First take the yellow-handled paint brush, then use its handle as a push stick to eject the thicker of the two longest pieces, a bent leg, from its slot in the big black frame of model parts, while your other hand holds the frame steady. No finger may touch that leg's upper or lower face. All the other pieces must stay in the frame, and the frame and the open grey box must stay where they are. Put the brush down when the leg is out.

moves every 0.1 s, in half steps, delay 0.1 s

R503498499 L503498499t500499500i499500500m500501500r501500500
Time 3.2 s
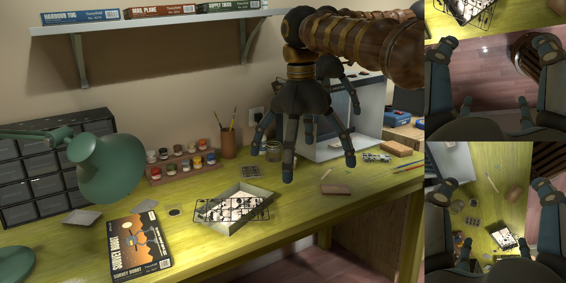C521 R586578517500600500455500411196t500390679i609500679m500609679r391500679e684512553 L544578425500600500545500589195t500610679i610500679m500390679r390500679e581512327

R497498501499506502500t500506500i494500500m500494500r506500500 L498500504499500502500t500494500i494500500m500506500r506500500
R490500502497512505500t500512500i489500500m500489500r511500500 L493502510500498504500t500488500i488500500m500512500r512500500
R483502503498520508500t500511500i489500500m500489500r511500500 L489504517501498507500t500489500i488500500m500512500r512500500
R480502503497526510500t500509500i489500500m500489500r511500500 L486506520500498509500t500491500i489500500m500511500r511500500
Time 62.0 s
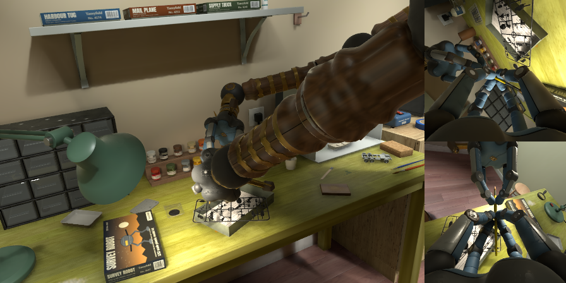C521 R495597461476551417416532544007t500487679i513500680m500513680r485500679e612532508 L492599444484552584544580459008t500516678i512500676m500489675r484500678e553501315

Rt500504499i493500499r505500500
Rt500500499i498500499m500498499r506500500
Rt500505497i494500496m500493496r505500497
Rt500508496i489500494m501488494r509500494
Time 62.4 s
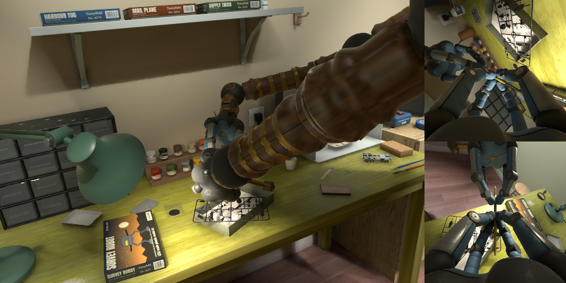C521 R495597461476551417416532544005t500488680i511500681m500513680r488500681e612532508 L492599443484552584544580459008t500516678i512500676m500489675r484500678e553501315

Rt500511494i485500491m501485491r513500490
Rt500507496i489500494m501489494r509500494
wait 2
Rm501489494r510501495 Lt500498499m500501500r502501499
Lt500501500i499500500m500500501r501500500
Rt500507496m500488493r511501494 Li501500500m500499500r499500500
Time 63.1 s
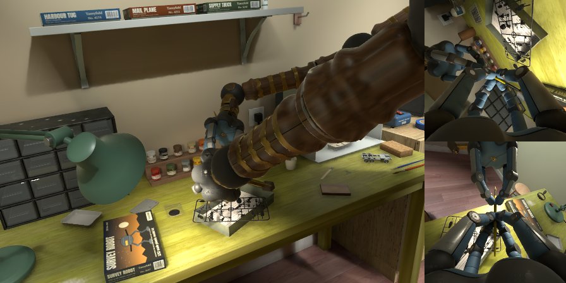C521 R495597461476550417416533544002t500490679i510500680m500512680r488500679e612532508 L492599444484552584544580459008t500516678i512500676m500489675r484500678e553501315

Rt500508496 Lt500502500i502500500m500498500r498500500
Ri489500494 Lt500502500i503500500m500497500r498500500
Lt500503500i504500500m500497500r497500500
Lt500504499i504500500m500497500r496501499
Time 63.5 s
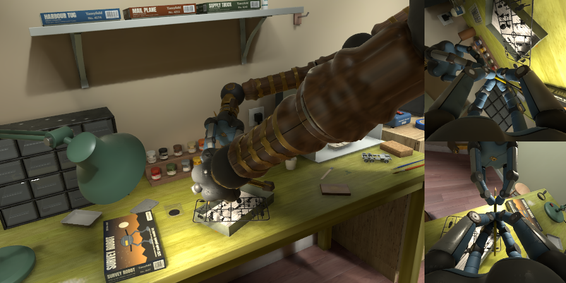C521 R495597461476551417416532544002t500490679i510500680m499512680r488500679e612532508 L492599444484552584544580459012t500519678i514501676m500487675r481499678e553501315

Li504500500m500497500r497501499
Lt500502500i505500501m500495501r498500500
Lt500501501i505500502m500494503r498500501
L503500499507502499500t500501501i505499502m500494503
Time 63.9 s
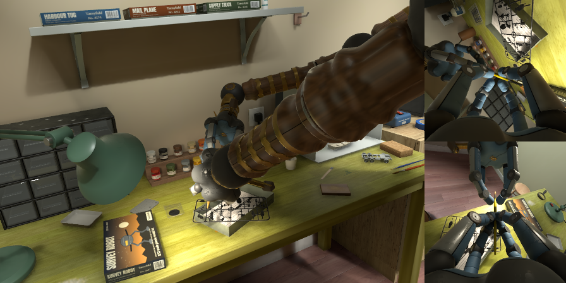C521 R495597461476551417416532544002t500490679i510500680m499511680r488500679e612532508 L492599444484552584544580459020t500522678i518501676m500483675r478500677e553501315

L502502496517502497500i503499502
L501504494526502498500m500497501
L502504492531502496500i501500501
L502506492533502497500
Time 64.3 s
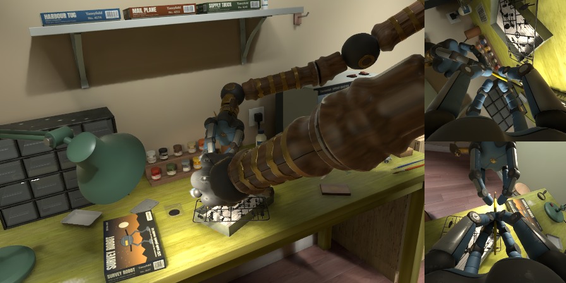C521 R495597461476551417416532544002t500490679i510500680m499511680r488500679e612532508 L492600443486542590545583468026t500523679i523500678m500478678r477500678e558511313

Rm501488493r512501493 L501506494533502497500e545596525
L500506496533502497500
L501506494531502496500
L501506494531502496500
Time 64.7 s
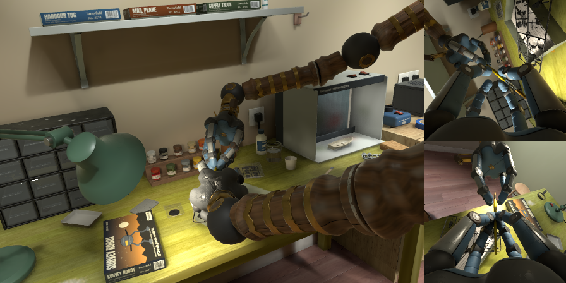C521 R495597461476551417416532544002t500490679i510500680m500511679r488500679e612532508 L492600442489519598547588488027t500523679i523500679m500477679r477500678e568530316

L500506496533502497500
L502506496533502497500
L502506496531502496500
R506496501 L502504496531502496500t500499500i498500500m500501500r501500500
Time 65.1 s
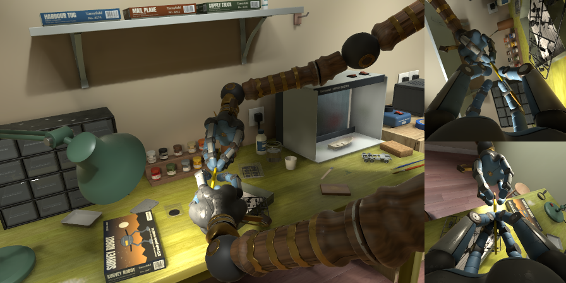C521 R495597461476551417416532544002t500490679i510500680m500511679r488500679e612532508 L491601440491496600550586508027t500523679i523500679m500476679r477500678e572543328

L502504496529502497500t500496498i494500497m500506497r505500497
L503502499520500497500t500499500i499500500m500501500r501500500
L502498501510500498500t500497499i496500498m500504498r504500498
Lt500497499i495500498m500504498r504500499
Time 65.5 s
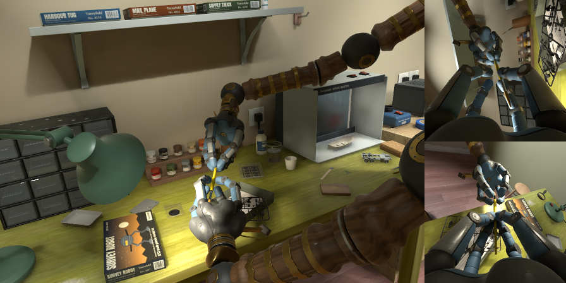C521 R495597461476551417416532544002t500490679i510500680m500511679r488500679e612532508 L491602439492477597552582524022t500521678i520500677m500480677r480500677e571550344

L504494500t500500501i501500501m500499501r499500501
Lt500501500i500500501m500499500r499500500
Lt500498499i497500499m500503499r503500499
Lt500501500i502500501m500499501r499500501
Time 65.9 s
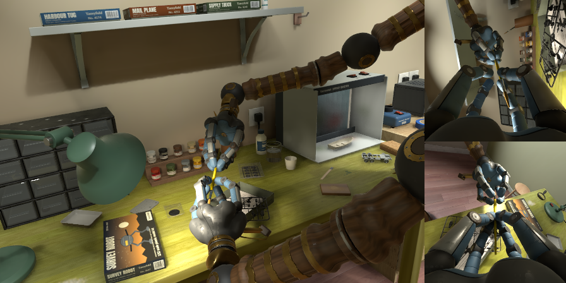C521 R495597461476551417416532544002t500490679i510500680m500511679r488500679e612532508 L491602439492475596552581525021t500520678i519500678m500480677r480500677e571550346

Lt500501501m500498502r498500502
L504494502t500502502
Lt500501501
hold
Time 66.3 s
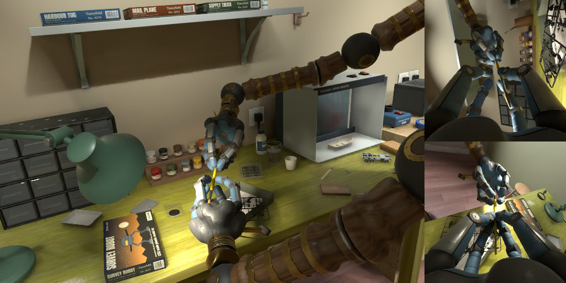C521 R495597461476551417416532544002t500490679i510500680m500511679r488500679e612532508 L491602439492475597552581525023t500521679i520500678m500479678r479500679e571550346

hold
R503500504494498499500
R504500502491496500500
R506494496493496501500
R511494497497498501500i488499493m500487493e464450470
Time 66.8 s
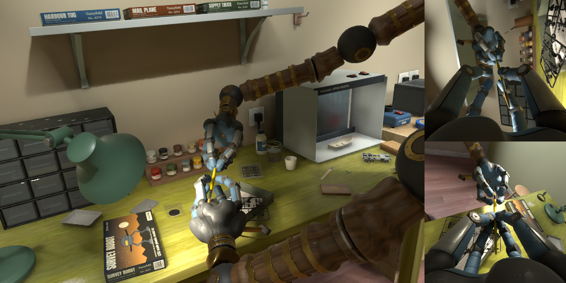C521 R494597462477547415416534541002t500490679i510500680m500511679r488500679e606525504 L491602439492475597552581525023t500521679i521500679m500479679r479500679e571550345

R511490497e483476485
R513494500500500500500r512502493e496494495
Rt500507496i490500494m500489494r510502494 L505496503
Rt500506497m500490495
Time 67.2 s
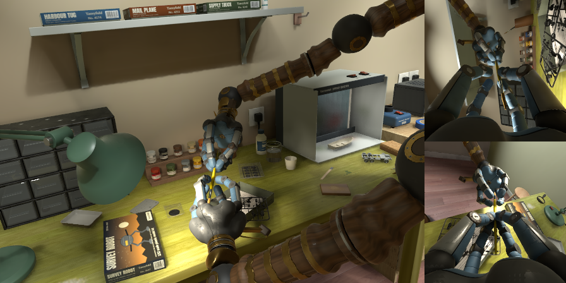C521 R494597461478546414415535540002t500490679i510500680m500511680r488500679e601518500 L491602439492475597552581525023t500521679i521500679m500479679r479500679e571550345

hold
hold
L502500501502500501500
L500506504504500500500
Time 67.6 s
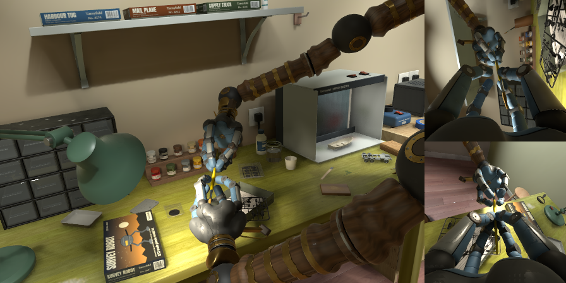C521 R494597461478546414415535540002t500490679i510500679m500512680r488500679e601518500 L491602439492475597552581525023t500521679i521500679m500479679r479500679e571550345

L501510507507502499500
L502506505507502499500e482500610
Le490498576
Rm500489494r510501495
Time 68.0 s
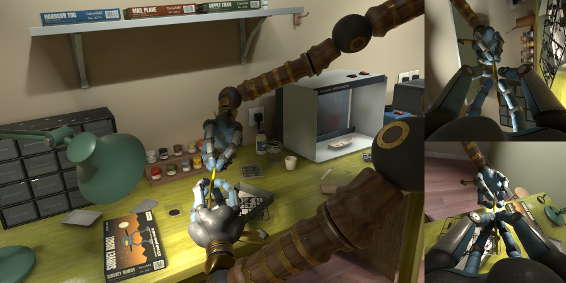C521 R494597461478546414415535540002t500490679i510500679m500512680r488500679e601518500 L490604440493471595553580528023t500521679i521500679m500479679r479500679e568550360

hold
hold
hold
L508494502
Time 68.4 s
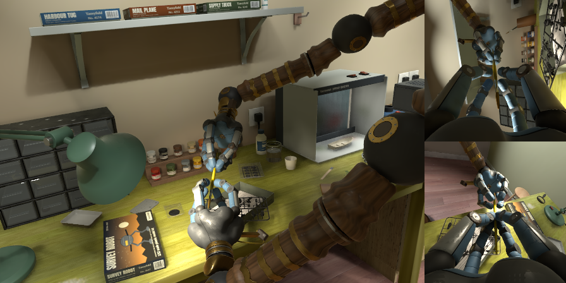C521 R494597461478546414415535540002t500490679i510500679m500512680r488500679e602518500 L490604440493470595553580529023t500521679i521500679m500479679r479500679e568550363

Lt500495500i496500500m500505500r505500500
L509494500
Lt500495500i495500500r505500500
Lt500495500i495500500m500505500r505500500
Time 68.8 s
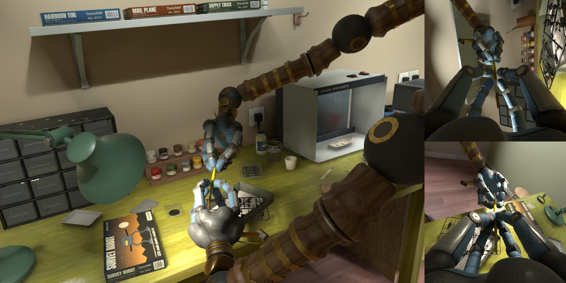C521 R494597461478546414415535540002t500490679i510500679m500512680r488500679e602518500 L490605440493470595553580529017t500518679i519500679m500482679r482500679e568551363

L508492502t500495500i495500500m500505500r505500500
Lt500495500i495500500m500505500r505500500
Lt500495500i495500500m500506500r506500500
Lt500499500i497500500m500501500r506500500
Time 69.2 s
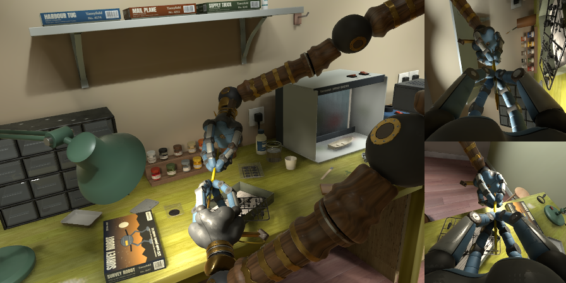C521 R494597461478546414415535540002t500490679i510500679m500512680r488500679e602518500 L490605440493470595553580529007t500513679i514500679m500486679r487500679e568551362

Lt500497498i496500497m500504497r504500497
Ri491500495m500488494r510501494 Lt500494496i492500495m500509494r508500494
Lt500489494i485500491m500515491r514500490
Lt500482489i475500483m500526483r525500483
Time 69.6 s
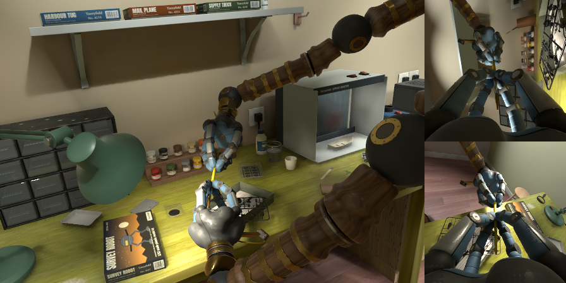C521 R494597461478546414415535540002t500490679i510500679m500512680r488500679e602518500 L490605440493470595553580529005t500511679i513500679m500487679r488500680e568551362

Lt500474482i464500472m500537472r536500472
Lt500475482i464500472m501537471r537500471
Lt500475482
hold
Li465501472
Rt500505498i493500497m499491495r507501496
Rt500502500i498500499m500497499r503500499
Rt500499500i501500500m500501500r499500500
Rm500501500r499500500
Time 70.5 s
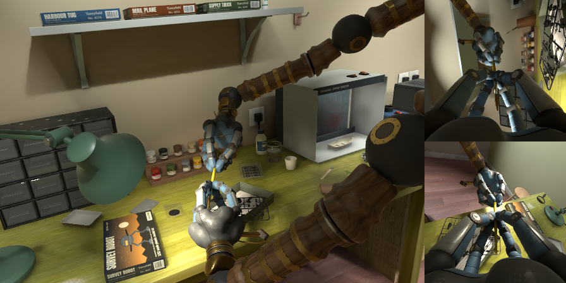C521 R494597461478546414415535540003t500490680i511500680m500512681r488500680e602518500 L491605440493470595553580528001t500510678i511499678m500489678r490500678e568551362

Rt500498499i502500499m500502499r498500499
Rt500497499i502500499m500502499r498500499
Rt500494500i506500499m500505499r494500500
Rt500490500i511500500m500510499r490500501
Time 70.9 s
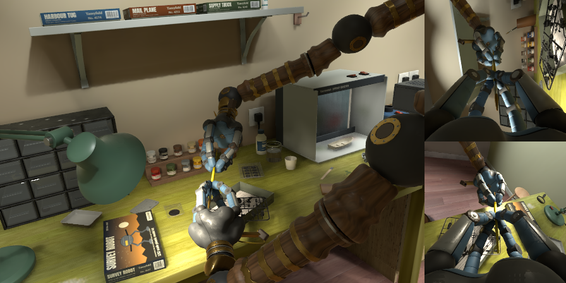C521 R494597461478546414415535540009t500487679i513500679m500515680r486500679e602518500 L490605440493470595553580528001t500510678i511499678m500489678r490500678e568551362

Rt500488500i512500500m500512498r488500500
Rm500508499r492500500
Rm500504500r496500500
Rt500499500m500500501
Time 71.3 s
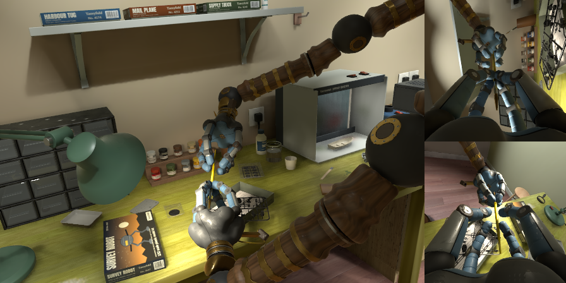C521 R494597461478546414415535540031t500475679i524500679m500526678r475500679e602518500 L490605440493470595553580529001t500510678i511499678m500489678r490500678e568551362

hold
R512492508500504500500e526538529
R513490514500506500500e551566549
R519490516500506500500
R515486523499508502500
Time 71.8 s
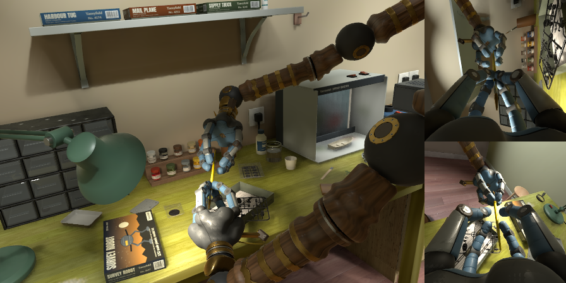C521 R494597463477546415416535542031t500475679i526500679m500525679r475500679e608526506 L490605440493470595553580529001t500510678i511499678m500489678r490500678e568550362

R514484534499512502500
R515482546497516501500
R514480552497518501500
R511482548500516500500 L504492502498500499500
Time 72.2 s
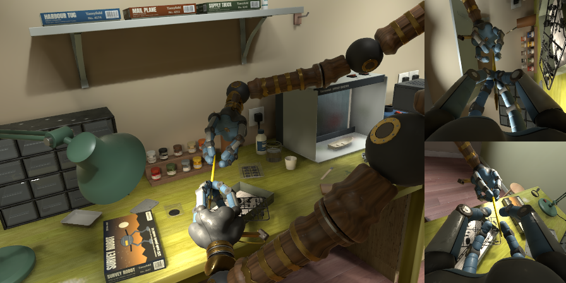C521 R496594470469546417420534549031t500475679i526500679m500525679r475500679e620538516 L490605440493470595553580529001t500510678i511499678m500489678r490500678e568551362

R511486535500512500500 L504490502496496495500
R510488525499508502500 L507488499494494495500
R508490520499506502500 L508486497492494494500
R507490522500508500500 L504486500490494493500
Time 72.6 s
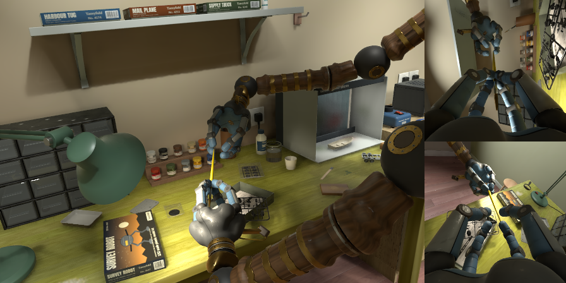C521 R497591478461546420425534556031t500475679i526500679m500525679r475500679e628544520 L490604440490473596554579528001t500510678i511499678m500489678r490500678e571551351

R513496522501508498500 L502484501489492490500
R519500523503510495500 L503482504484488487500
R525504517504510493500t500504500i497500500m500497500r503500500 L504478502481486484500e521480414
R530514498505504491500t500509500i491500500m500491500r509500500 L504472502480484481500
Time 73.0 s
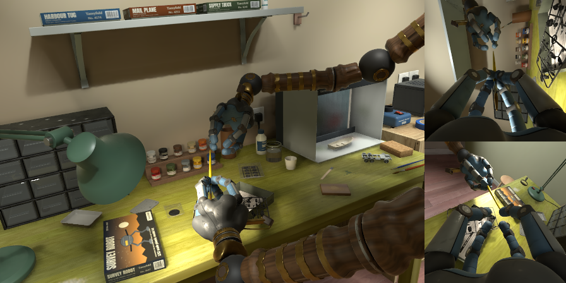C521 R499590483457548424430535562031t500475679i526500679m500525679r475500679e633547523 L490601441482482597559577525001t500510678i511499678m500489678r490500678e577550333

R535526480507500486500t500505499i496500499m500496499r504500499 L503472504477482479500
R536530473510498485500t500505498i493500497m500492497r507500497e505504503 L502472505475482478500
R537530472510496485500t500503500i497500500m500497500r503500500 L501472507477482479500
R536532473508496484500t500504501i497500501m500496501r503500501 L502472510477482479500
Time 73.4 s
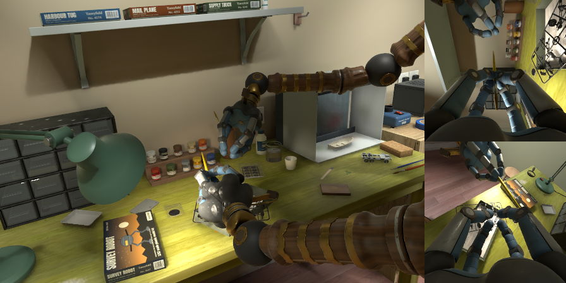C521 R506596480460556427434538565018t500482678i519500678m500519678r481500678e638551523 L489596441468501595567571522001t500510678i511499678m500489678r490500678e581543315

R536532473508498484500i498500501m500497501r502500501 L502474510476480477500
R534530473509498487500t500501499m500498499 L502474510476480477500
R532532472510496485500t500505498i493500497m500493497r507500497 L502474510477482479500i465501473m501537470
R525534468508496484500t500501500i498500500m500499500r502500500 L501474512477482479500
